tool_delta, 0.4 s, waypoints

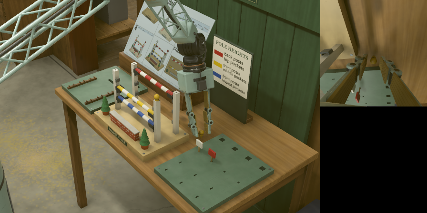R 156 1116 1482, 12 94 -32, 93 0 37, 40. Camera 1938, 0 56 83, 100 1 0

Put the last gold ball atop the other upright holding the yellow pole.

R500500500500500499460
